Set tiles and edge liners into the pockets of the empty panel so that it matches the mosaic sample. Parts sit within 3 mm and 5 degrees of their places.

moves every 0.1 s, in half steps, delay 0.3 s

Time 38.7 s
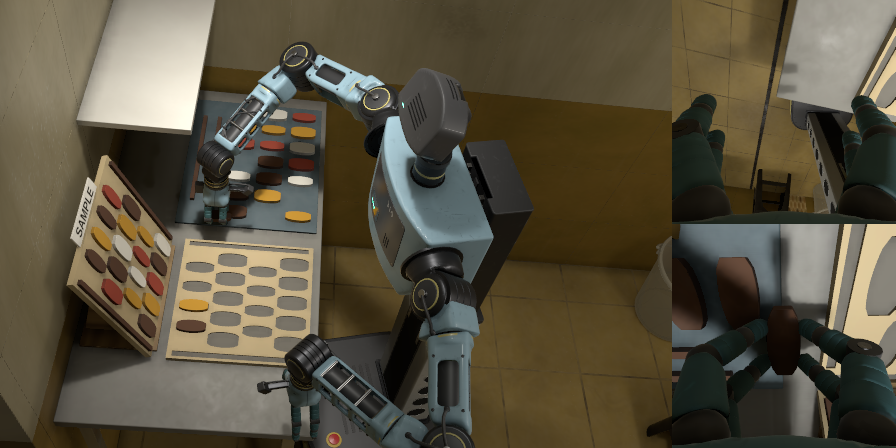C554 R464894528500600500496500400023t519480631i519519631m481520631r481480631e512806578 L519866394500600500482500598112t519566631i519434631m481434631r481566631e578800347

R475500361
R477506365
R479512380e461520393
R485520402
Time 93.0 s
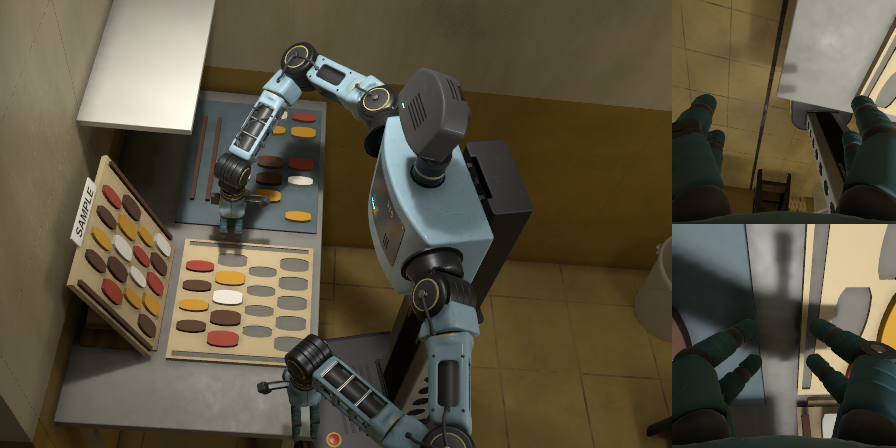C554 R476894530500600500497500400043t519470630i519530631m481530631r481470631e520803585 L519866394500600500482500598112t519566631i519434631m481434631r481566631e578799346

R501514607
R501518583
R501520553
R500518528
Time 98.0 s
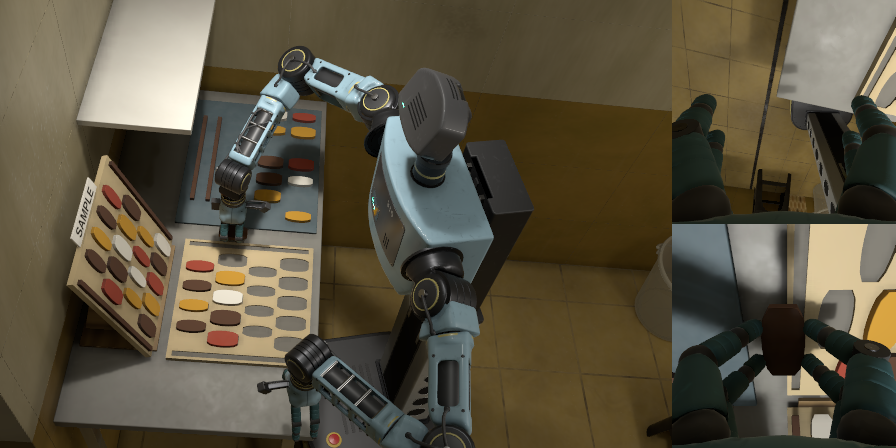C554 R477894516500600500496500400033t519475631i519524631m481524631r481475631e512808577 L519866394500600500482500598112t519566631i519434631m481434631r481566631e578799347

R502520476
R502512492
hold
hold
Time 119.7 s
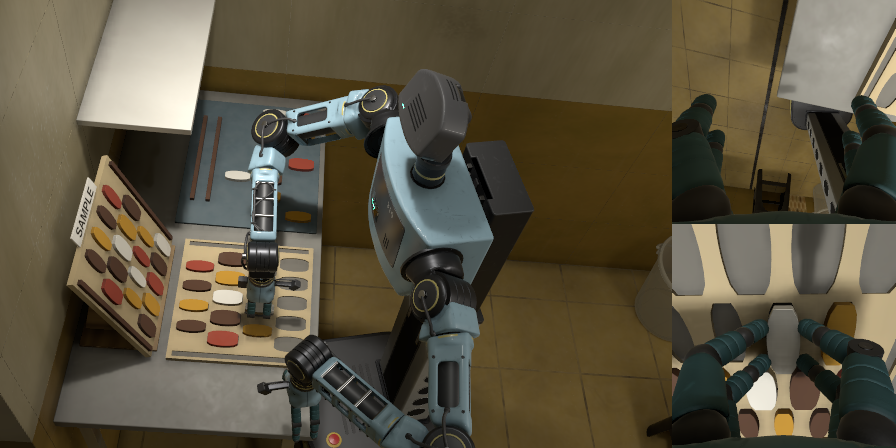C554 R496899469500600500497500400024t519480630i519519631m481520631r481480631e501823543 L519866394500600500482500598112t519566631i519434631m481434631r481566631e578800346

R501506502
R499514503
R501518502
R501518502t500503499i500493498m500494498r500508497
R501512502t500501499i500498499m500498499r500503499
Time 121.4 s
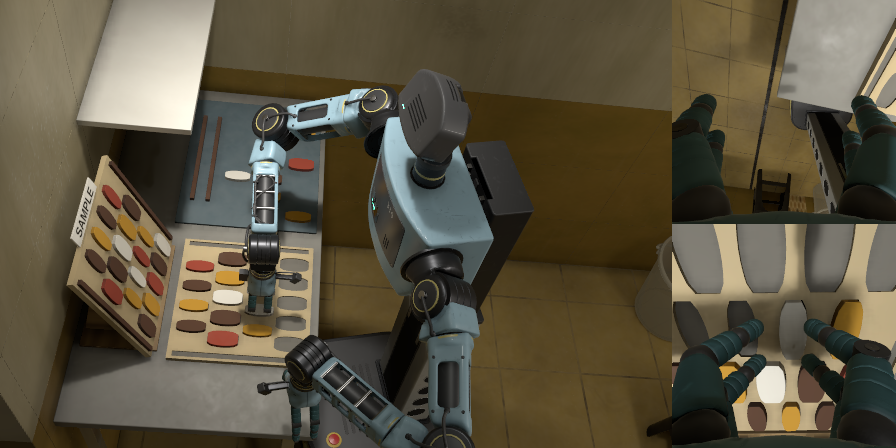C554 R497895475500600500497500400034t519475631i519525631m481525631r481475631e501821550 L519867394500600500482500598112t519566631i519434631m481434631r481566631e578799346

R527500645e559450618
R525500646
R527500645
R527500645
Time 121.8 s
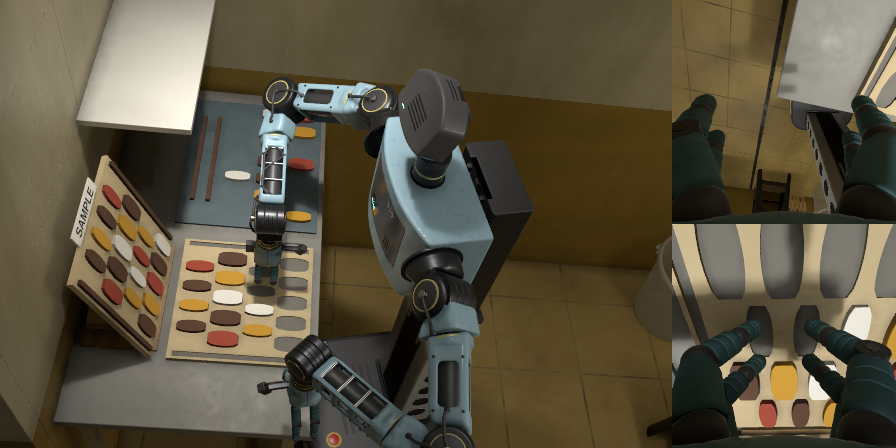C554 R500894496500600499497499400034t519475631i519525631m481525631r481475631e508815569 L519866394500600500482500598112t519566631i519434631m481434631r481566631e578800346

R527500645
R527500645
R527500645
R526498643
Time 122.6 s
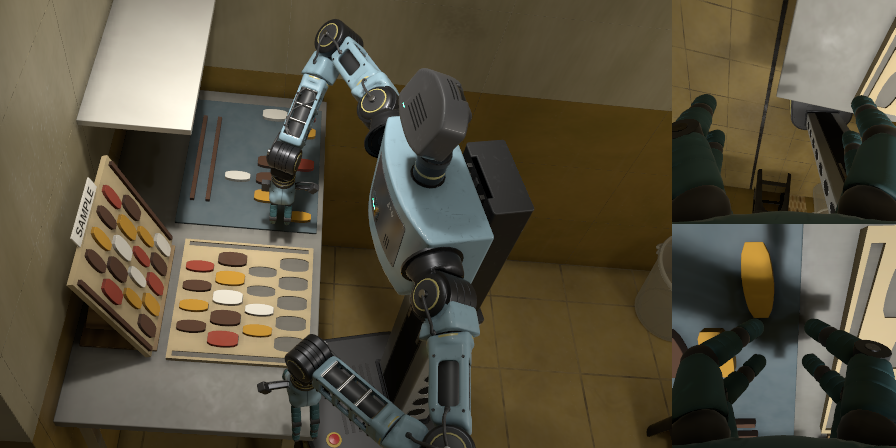C554 R507894543500600499497499400034t519475631i519525631m481525631r481475631e540794596 L519866394500600500482500598112t519566631i519434631m481434631r481566631e578800347

R526498643e570448504
R526498643e563458500
R524498644
R527498645
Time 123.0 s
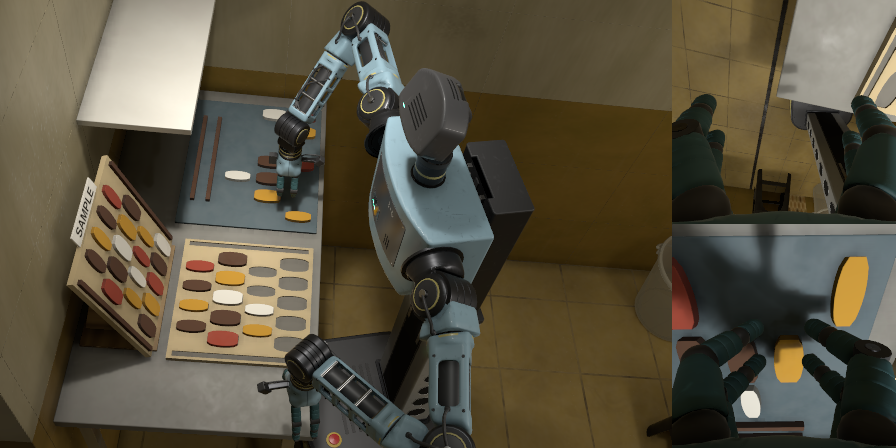C554 R511894566500600499497499400034t519475631i519525631m481525631r481475631e553783599 L519866394500600500482500598112t519566631i519434631m481434631r481566631e578800347

R527498645
R527498645
R524498644e518494499
R524498644e514508501
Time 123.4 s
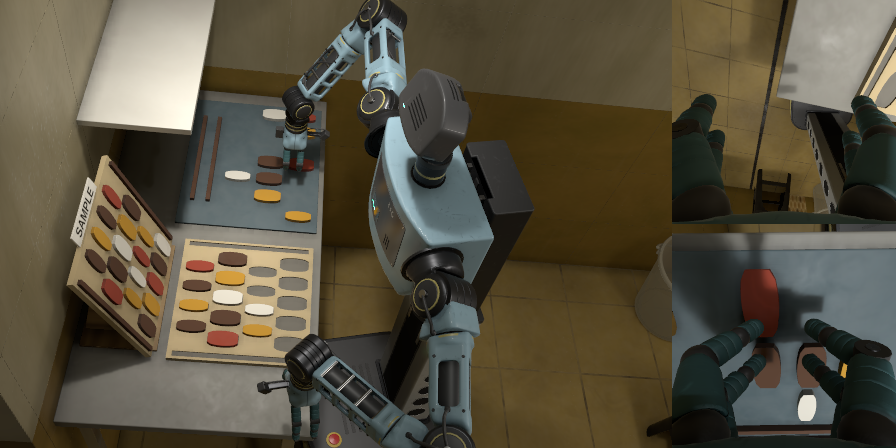C554 R515894590500600499496499400034t519475631i519525631m481525631r481475631e560778598 L519866394500600500482500598112t519566631i519434631m481434631r481566631e578800346

R525500642
R526504641
R524508633
R520514611
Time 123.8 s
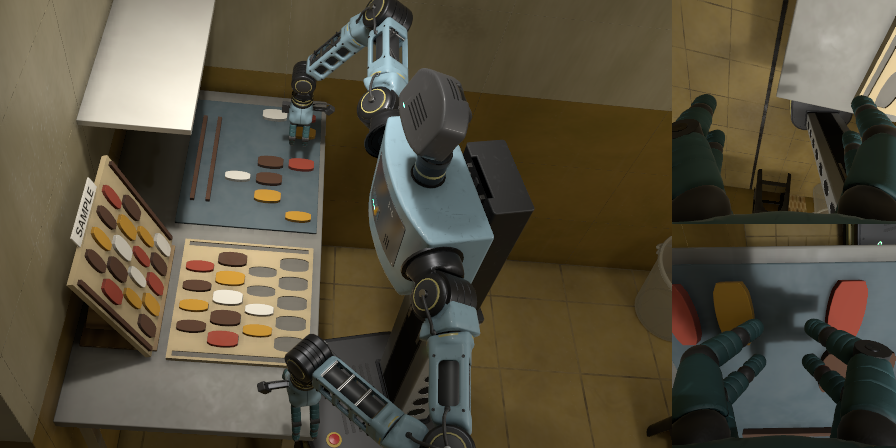C554 R518894613500600499496499400034t519475631i519525631m481525631r481475631e562778598 L519866394500600500482500598112t519566631i519434631m481434631r481566631e578800347

R515518587
R510518555503498501500
R506516529
hold
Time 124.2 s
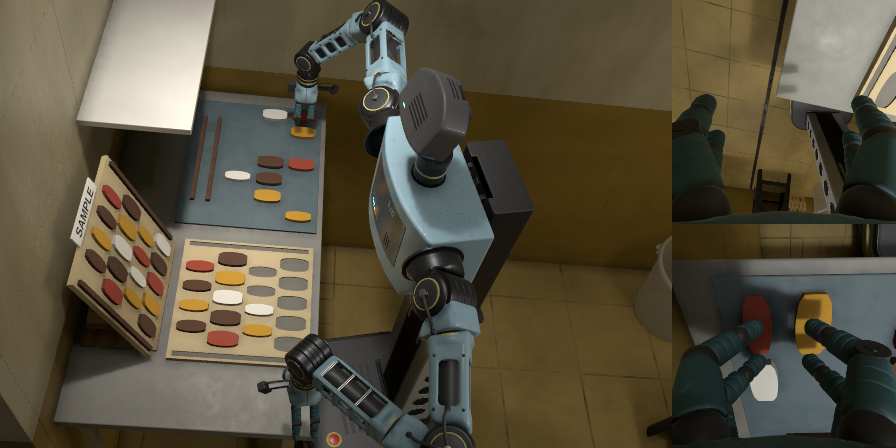C554 R521896632500600499496499400034t519475631i519525631m481525631r481475631e559784599 L519866395500600500482500598112t519566631i519434631m481434631r481566631e578800347

hold
R502502499
hold
hold
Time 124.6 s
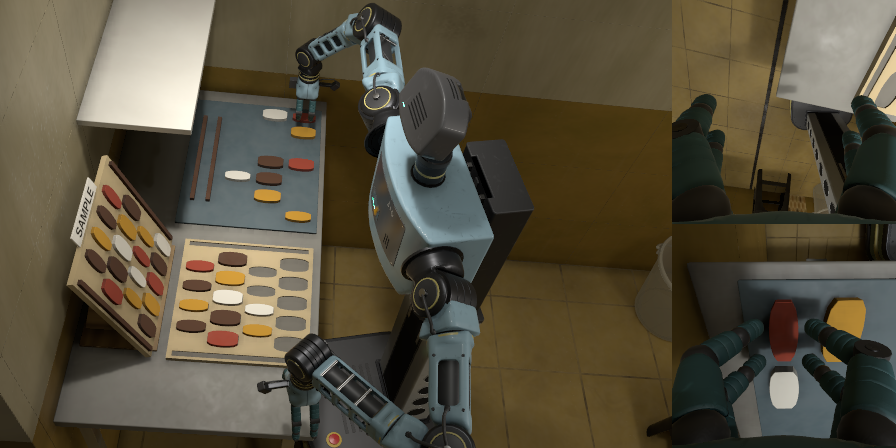C554 R522898636500600500497500400034t519475631i519525631m481525631r481475631e557786599 L519866394500600500482500598112t519566631i519434631m481434631r481566631e578800347

hold
hold
hold
R501498495
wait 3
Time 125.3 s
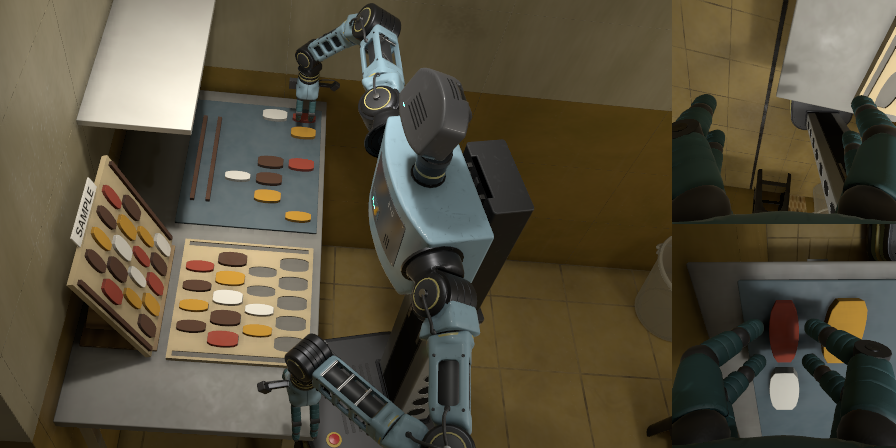C554 R522898636500600500497500400034t519475631i519525631m481525631r481475631e557786599 L519866394500600500482500598112t519566631i519434631m481434631r481566631e578800347

hold
R503512501
R504522502500502500500
R503528501
R503522501
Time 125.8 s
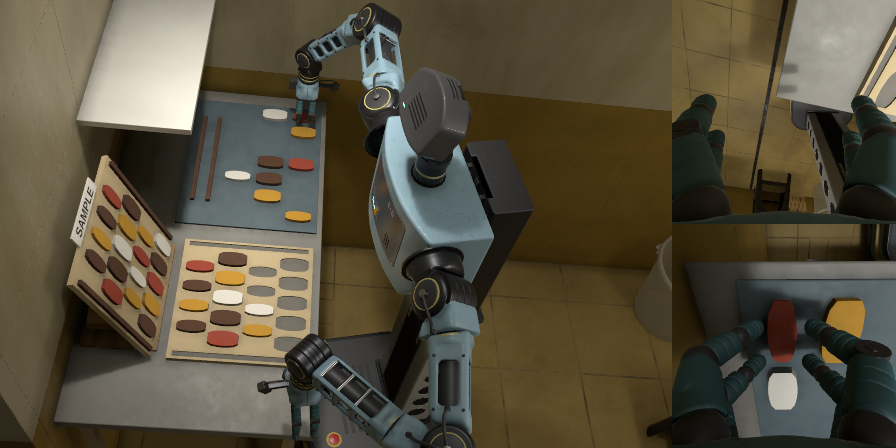C554 R522898636500600500497500400034t519475631i519525631m481525631r481475631e557786599 L519866394500600500482500598112t519566631i519434631m481434631r481566631e578800347

hold
R502506499
hold
R502500499t500505500i500495500m500495500r500505500
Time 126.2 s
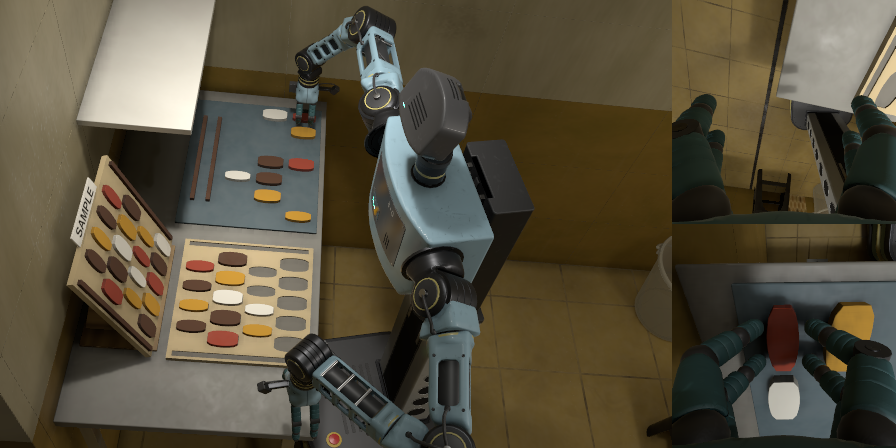C554 R522902636500600500496500400034t519475631i519525631m481525631r481475631e554789599 L519866395500600500482500598112t519566631i519434631m481434631r481566631e578800347

hold
Rt500505500i500495500m500495500
Rt500506500i500495500m500495500r500505500
Rt500501500i500499500m500499500r500505500
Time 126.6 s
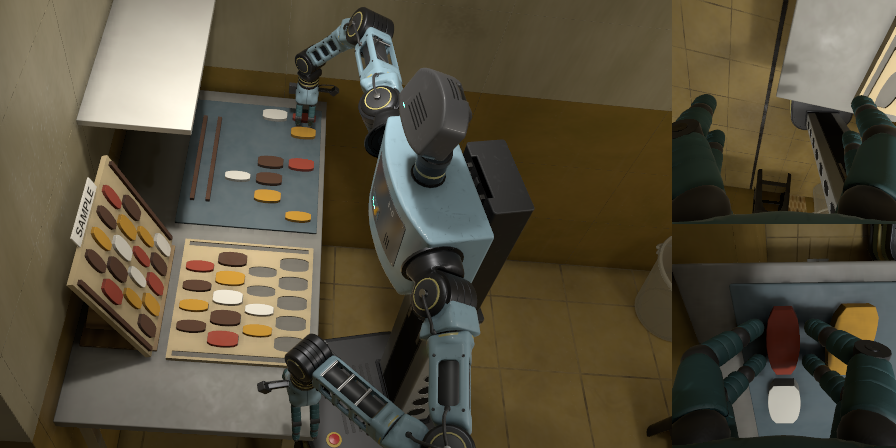C554 R522903636500600500496500400029t519478631i519523631m481523631r481477631e553789599 L519866394500600500482500598112t519566631i519434631m481434631r481566631e578800347

R502498499t500503499i500496499m500496499r500504499
Rt500506497i500490497m500490497r500508497
Rt500507497i500489496m500489496r500509496
R502496499r500509497
R502486499
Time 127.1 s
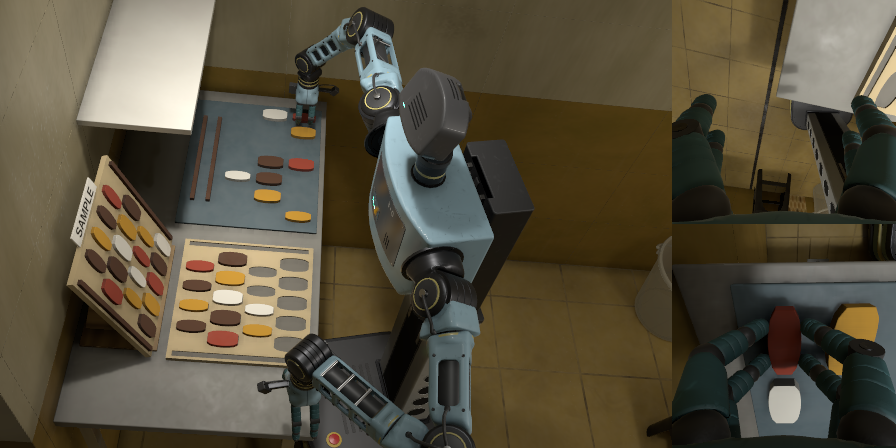C554 R522903636500600500496500400024t519480631i519521631m481521631r481480631e553789599 L519866394500600500482500598112t519566631i519434631m481434631r481566631e578800347

R502474496i500490497
R501462490
R498454478
R494456452
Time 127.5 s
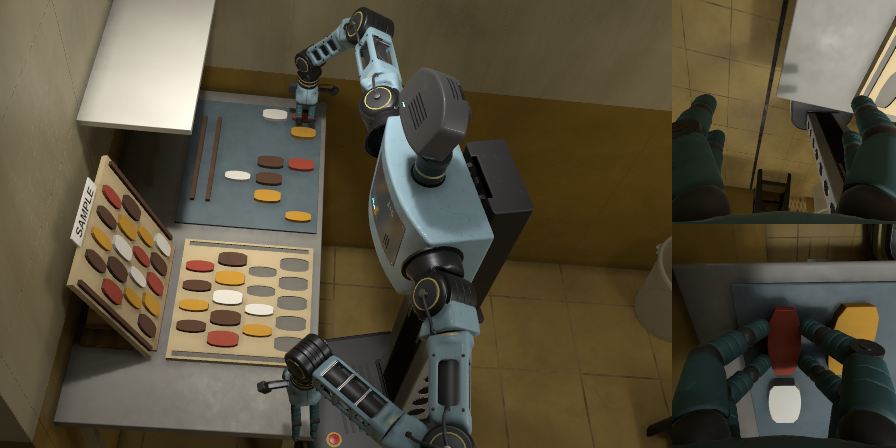C554 R522902636500600500496500400023t519481631i519520631m481520631r481480631e554788599 L519866395500600500482500598112t519566631i519434631m481434631r481566631e578800347

R488464426
R482476396
R479486375
R478494362
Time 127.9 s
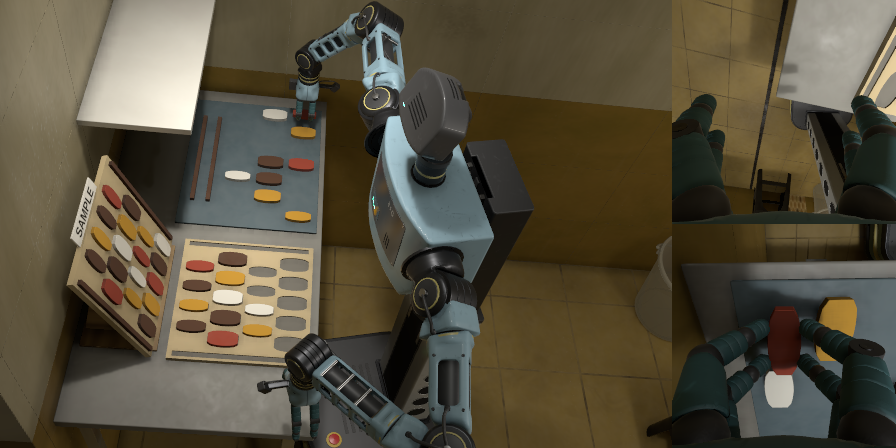C554 R521896632500600500496500400023t519481631i519520631m481520631r481480631e561782599 L519866395500600500482500598112t519566631i519434631m481434631r481566631e578800347

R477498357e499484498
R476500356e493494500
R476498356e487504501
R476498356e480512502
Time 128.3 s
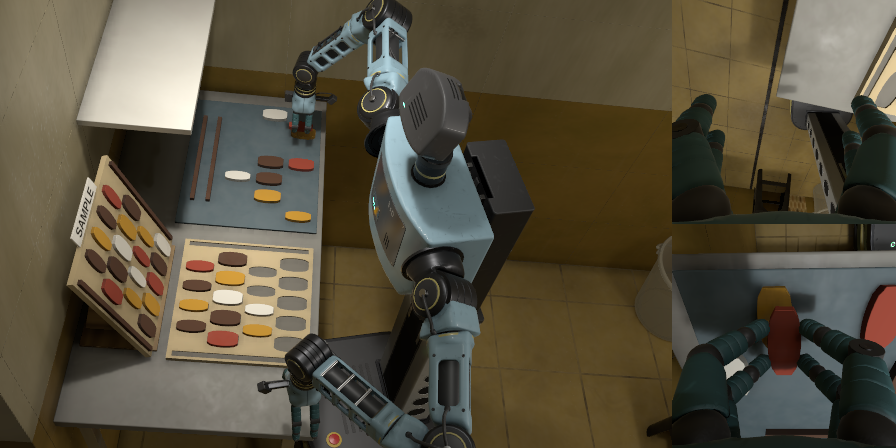C554 R518894612500600501496501400023t519481631i519520631m481520631r481480631e562777598 L519866394500600500482500598112t519566631i519434631m481434631r481566631e578800347

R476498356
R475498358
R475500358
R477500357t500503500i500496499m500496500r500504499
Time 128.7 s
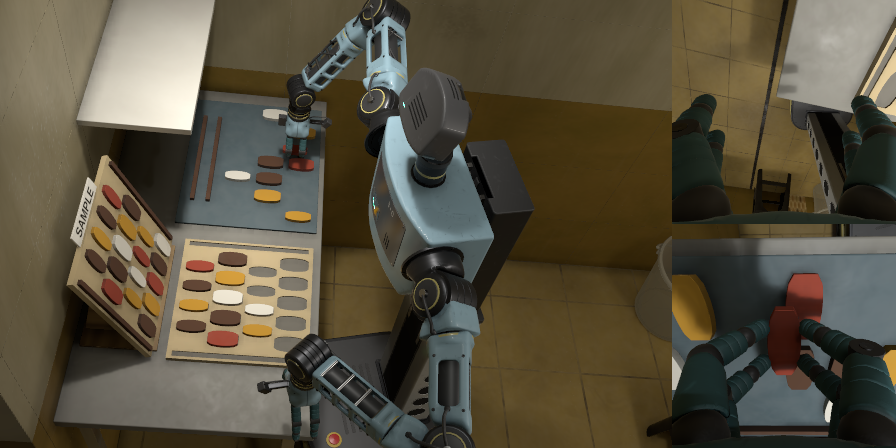C554 R514894589500600501496501400022t519481630i519520631m481520631r481480631e559778598 L519866394500600500482500598112t519566631i519434631m481434631r481566631e578800347

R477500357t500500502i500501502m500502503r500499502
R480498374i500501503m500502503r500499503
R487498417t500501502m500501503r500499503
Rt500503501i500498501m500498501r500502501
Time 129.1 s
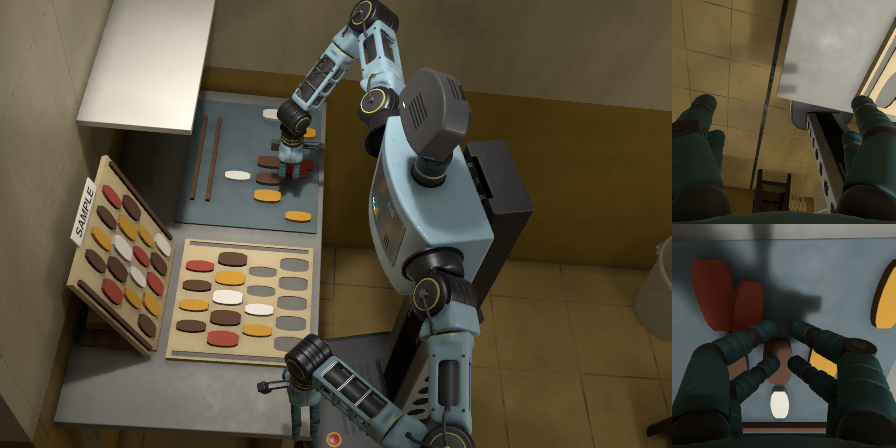C554 R510894566500600500496500400006t519488629i519510628m481510628r481489628e551785599 L519866394500600500482500598112t519566631i519434631m481434631r481566631e578800347

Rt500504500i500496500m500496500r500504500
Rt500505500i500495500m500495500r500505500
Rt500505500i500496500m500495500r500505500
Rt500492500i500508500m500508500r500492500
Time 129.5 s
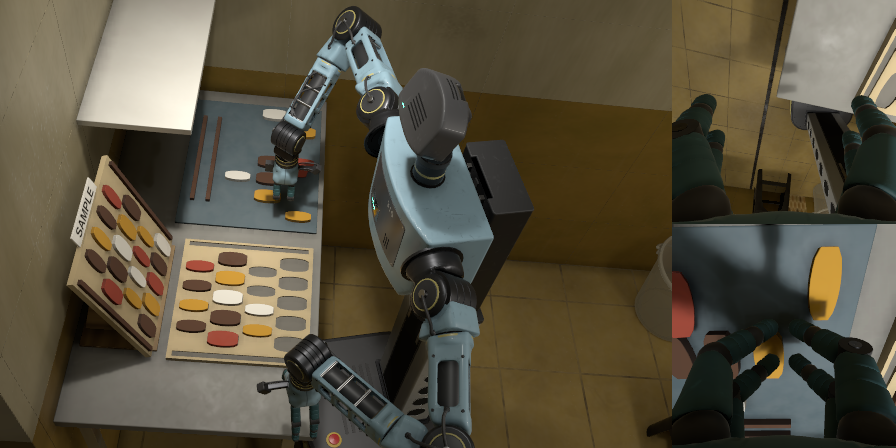C554 R508894553500600500496500400006t519489631i519511631m481511631r481489631e545789598 L519866394500600500482500598112t519566631i519434631m481434631r481566631e578800347

R503500505503502501500t500481500i500519500m500519500r500481500
R506500513506504499500
R510500529511508498500
R514502543517512497500
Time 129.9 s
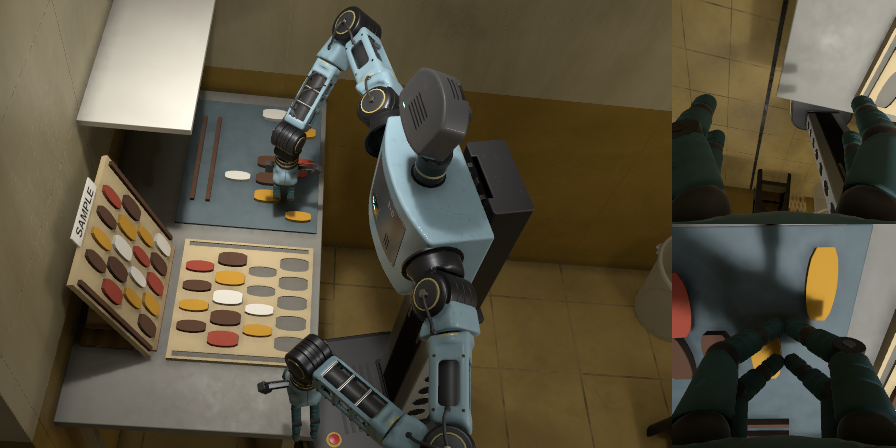C554 R508894553500600500496500400007t519488631i519511631m481511631r481489631e545789598 L519866394500600500482500598112t519566631i519434631m481434631r481566631e578800347

R518504561521516497500
R520504572527518495500
R522504580530520496500
R522504580530522496500
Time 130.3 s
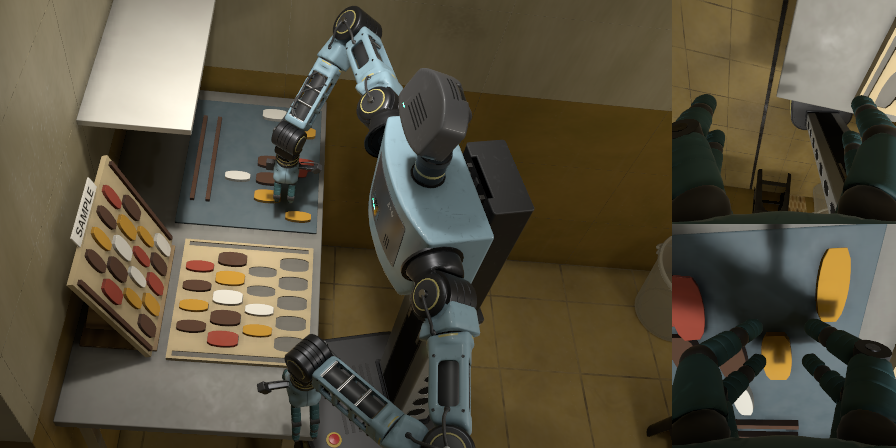C554 R509894558501600506492506401036t519474631i519526631m481526631r481474631e546788598 L519866394500600500482500598112t519566631i519434631m481434631r481566631e578800347

R523506573527520495500
R518504561523516496500
R513502546519512496500
R509500530513508499500
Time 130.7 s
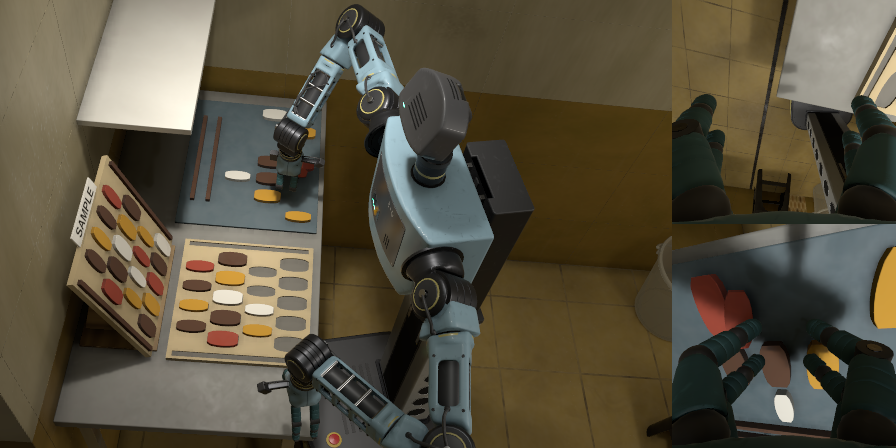C554 R513895571505598521481522404037t519474631i519527631m481527631r481473631e547787598 L519866394500600500482500598112t519566631i519434631m481434631r481566631e578800347

R508500516
hold
hold
hold
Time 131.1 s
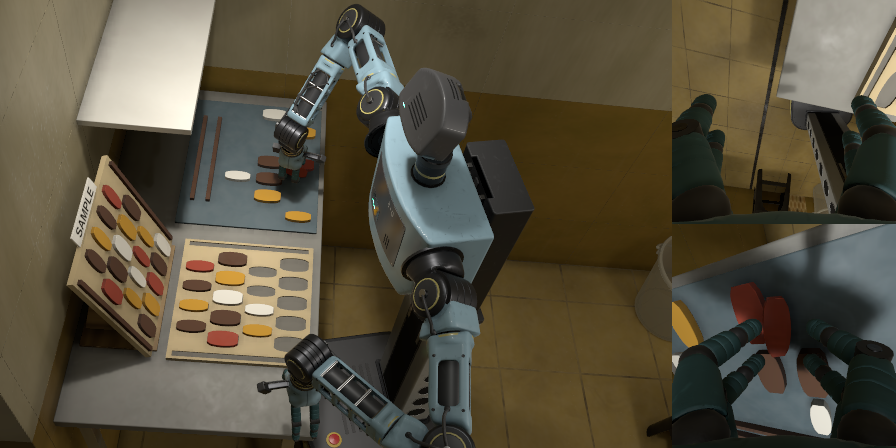C554 R514895578508595530475531408037t519474631i519527631m481527631r481473631e547787598 L519866394500600500482500598112t519566631i519434631m481434631r481566631e578800347

R503502501
R507510503503498501500
R510518505507494500500
R512524509507492500500
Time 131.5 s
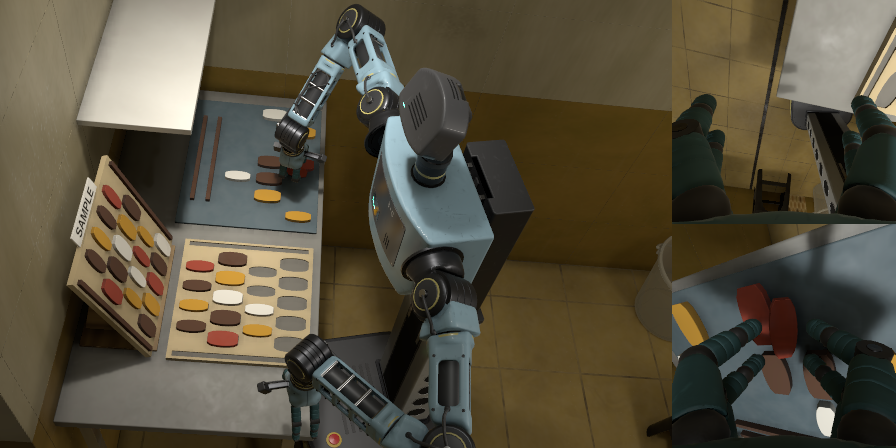C554 R515895579508595531475532409037t519474631i519527631m481527631r481473631e547787598 L519866394500600500482500598112t519566631i519434631m481434631r481566631e578800347

R509526511507494500500
R506524510
R504520507503498501500t500501500m500499500r500501500
R502514503t500504499i500494499m500494499r500506499
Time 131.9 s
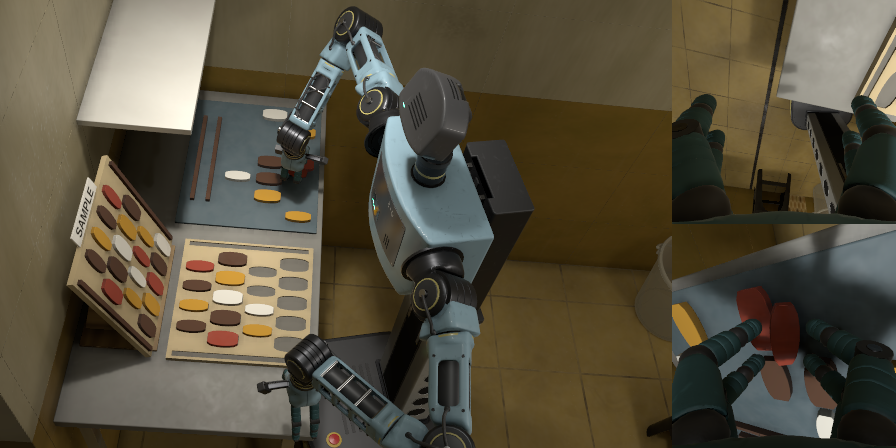C554 R516899580507594535477535409037t519474631i519527631m481527631r481473631e546789598 L519866394500600500482500598112t519566631i519434631m481434631r481566631e578800347

R502508499t500503500i500497500m500497500r500503500
Rt500504499i500495499m500495499r500505499
Rt500507499i500491498m500491498r500509498
Rt500499500i500501501m500501500r500499500
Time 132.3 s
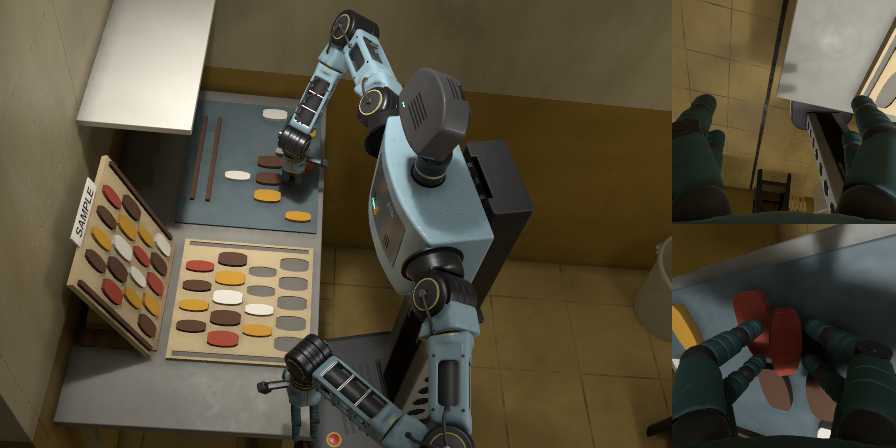C554 R516902581507593536478536409031t519476631i519524630m481523631r481477631e544791597 L519866394500600500482500598112t519566631i519434631m481434631r481566631e578800347

Rt500503501i500501501m500502501r500498501
Rt500501500i500498500m500497500r500503500
Rt500506499i500492498m500490498r500509498
Rt500505498i500491497m500489497r500511497
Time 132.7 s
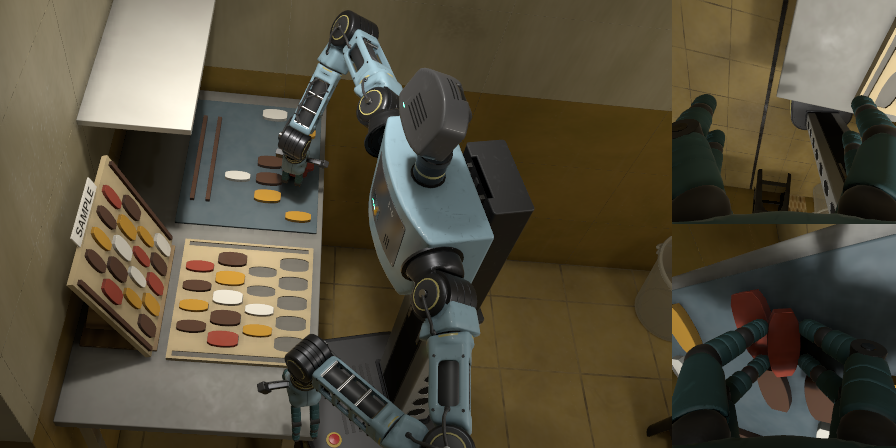C554 R516902581507593536478536409026t519479631i519521631m481522631r481478631e544791597 L519866394500600500482500598112t519566631i519434631m481434631r481566631e578800347

Rt500505498m500491497r500509497
R502496496
R503494493498500501500i500493498
R504492488494496501500
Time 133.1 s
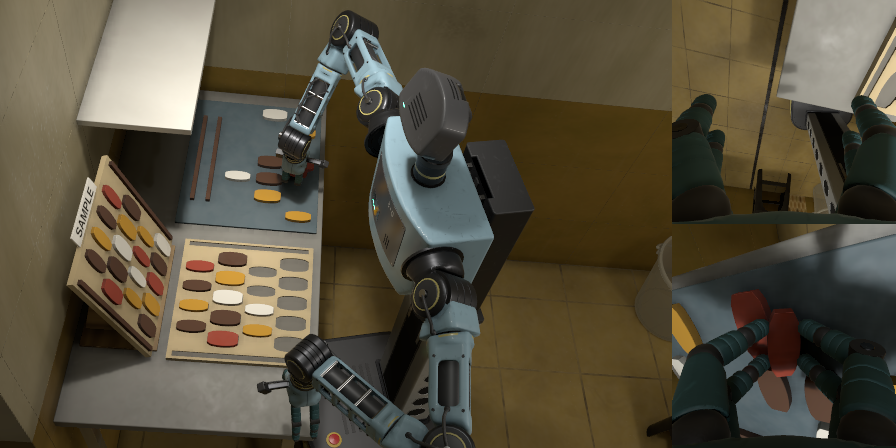C554 R516902581507593536478536409023t519481630i519520630m481520631r481480631e544791597 L519866394500600500482500598112t519566631i519434631m481434631r481566631e578800347

R505494481487492501500
R507496473475486501500
R509500469466482502500
R509504469460480503500
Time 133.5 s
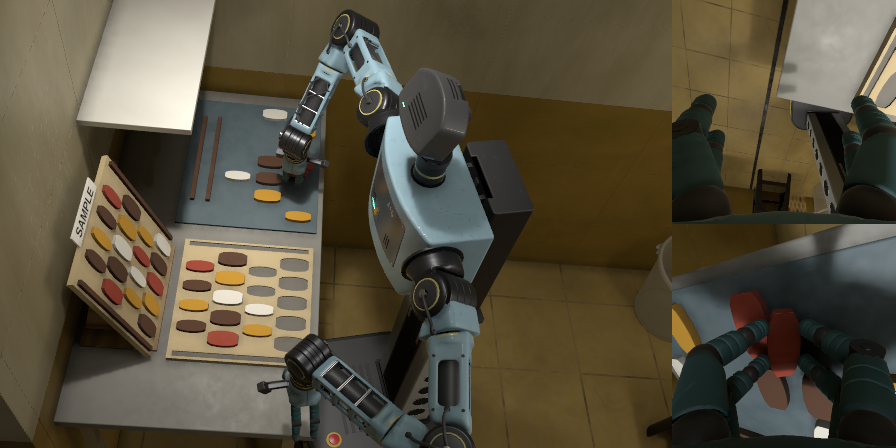C554 R517901579506594533480534408023t519481630i519520630m481520631r481480631e545790598 L519866394500600500482500598112t519566631i519434631m481434631r481566631e578800347

R509508472458480504500
R506510480463482504500
R504508488468484505500t500503499i500494498m500493498r500506498
R503506493479488503500t500501500i500498500m500498500r500502500
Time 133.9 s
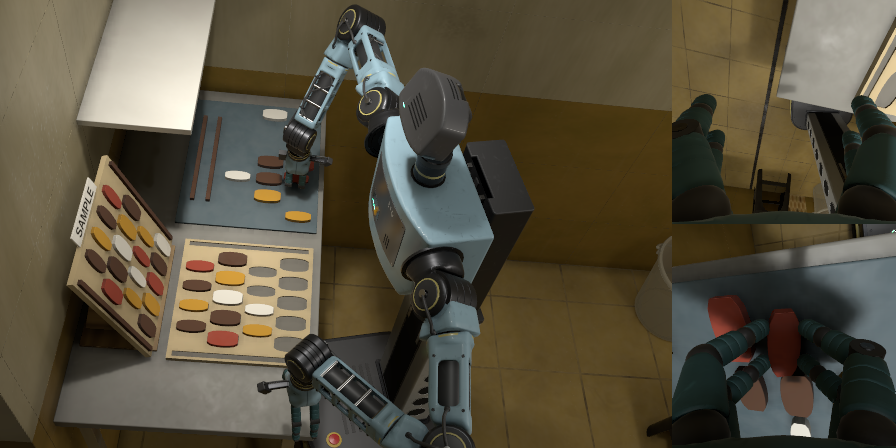C554 R518902574503599514489515402023t519481630i519520630m481520631r481480630e549786598 L519866394500600500482500598112t519566631i519434631m481434631r481566631e578800347

Rt500499500i500501500m500501500r500499500
R503502498496498500500t500497500i500504500m500504500r500497500
Ri500504500m500504500
R502500499
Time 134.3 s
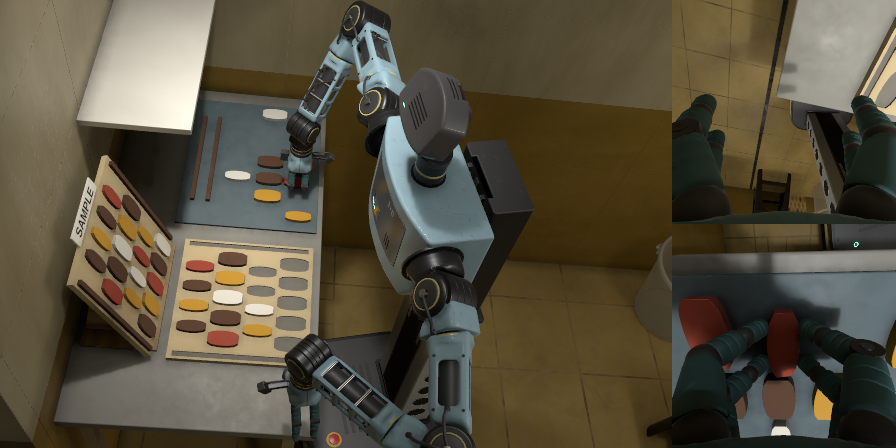C554 R518903572500600501497501400024t519479631i519520630m481520631r481478631e550784598 L519866394500600500482500598112t519566631i519434631m481434631r481566631e578800347

Rt500498500
Ri500501500m500501500r500499500
Rt500498500i500501500m500501500
Rr500499500
Ri500501500
hold
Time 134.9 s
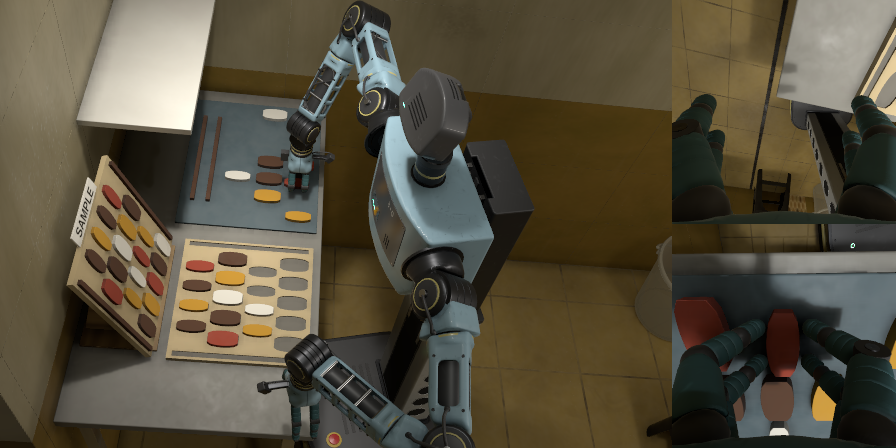C554 R518903572500600500496500400033t519475630i519524630m481525631r481475631e550784598 L519866394500600500482500598112t519566631i519434631m481434631r481566631e578800347

hold
Rr500499500
hold
Rt500499501i500501501
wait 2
R499498503500502500500
R498498504500504500500t500506500i500495500m500496501r500504501
hold
Rt500506500i500495500m500495500r500505500
Rt500506500i500495500m500494500r500506500
Rt500501500i500498500m500494500r500506500
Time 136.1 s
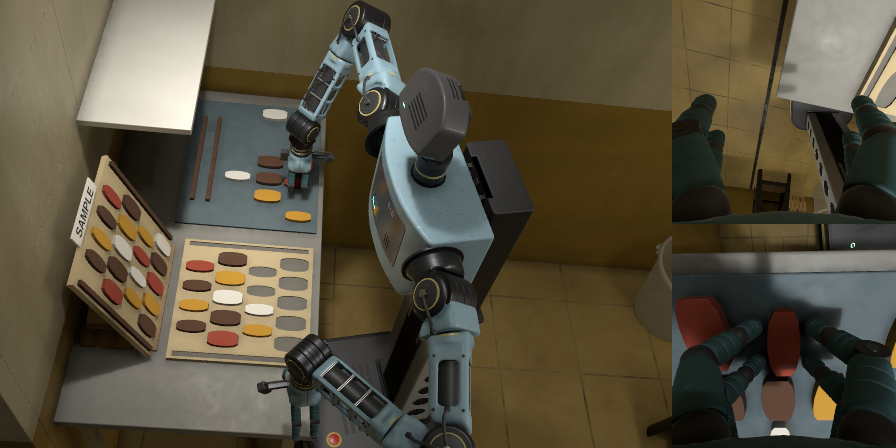C554 R518903572501600500495500400031t519477631i519524631m481523631r481476631e550784598 L519866394500600500482500598112t519566631i519434631m481434631r481566631e578800347

Rt500502499i500498499m500497499r500502499
Rt500506498i500492497m500493497r500507497
R502500499t500509497i500488496m500489496r500511496
R502498499
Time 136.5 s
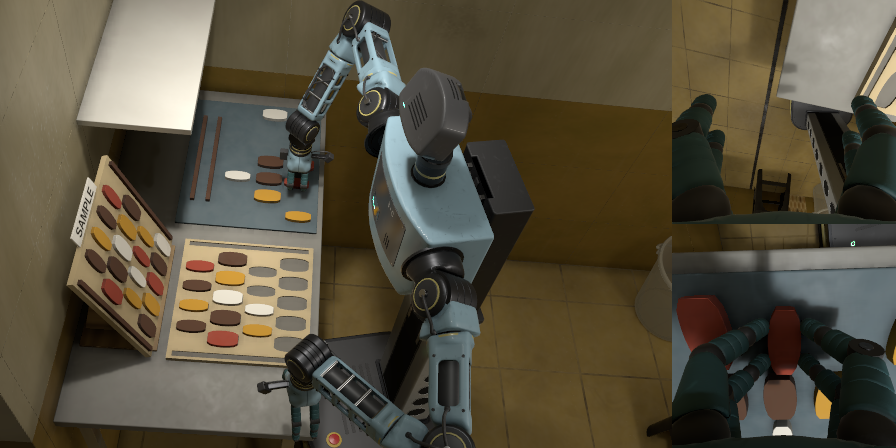C554 R517903572500600500495500400023t519481631i519521631m481520631r481480631e550784598 L519866394500600500482500598112t519566631i519434631m481434631r481566631e578800347

R502486499t500507498
R501474497
R500460493e526480501
R499454482
R493458457
R487466431
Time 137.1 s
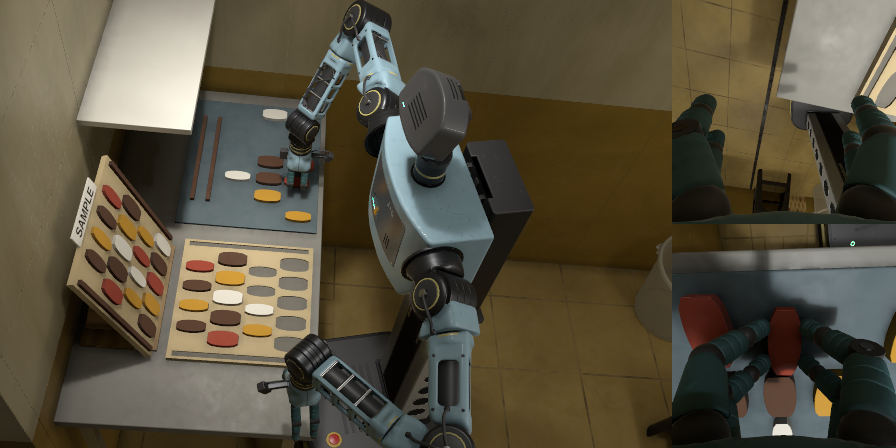C554 R517901572500600500495500400023t519481631i519521631m481520631r481480631e552782598 L519866394500600500482500598112t519566631i519434631m481434631r481566631e578800347

R477480404
R472490384
R469496374
R470498369
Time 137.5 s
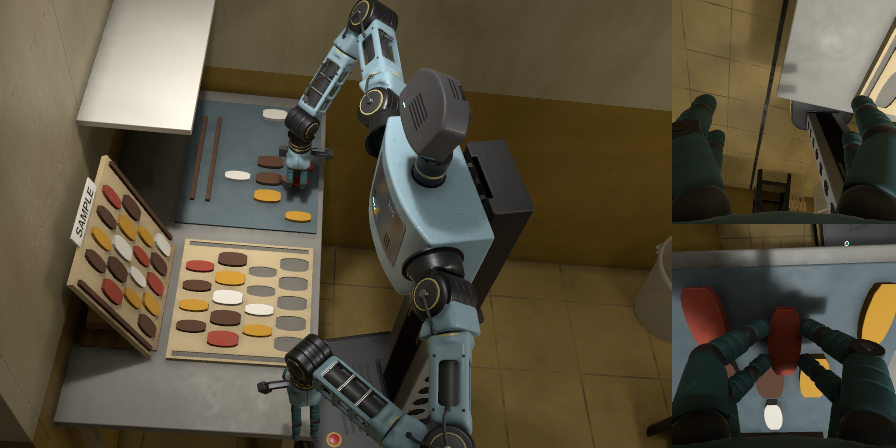C554 R516894565501600500495500400023t519481631i519521631m481520631r481480631e552783599 L520866394500600500482500598112t519566631i519434631m481434631r481566631e578800347

R469498367498498501500
R470498369
R470498369e405576450
R469498367e402574438
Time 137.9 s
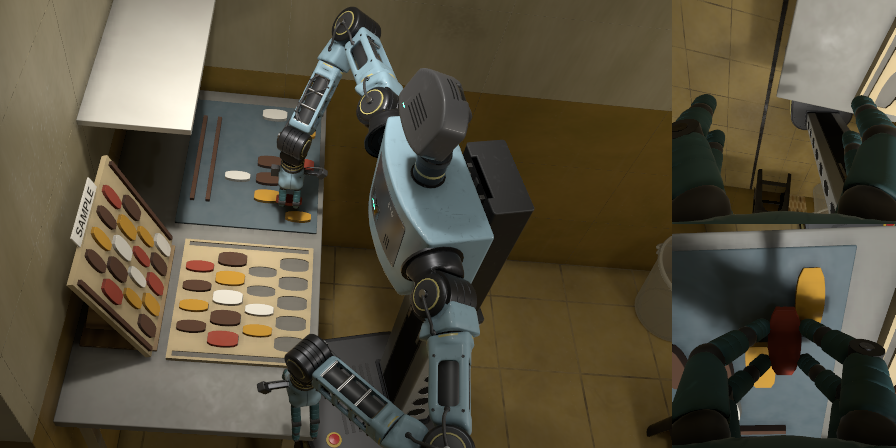C554 R511894545501600500495500400023t519481631i519521631m481520631r481480631e540794596 L519866394500600500482500598112t519566631i519434631m481434631r481566631e578800347

R469498367e402570426
R470498369499498503500
R470498369
R470498369
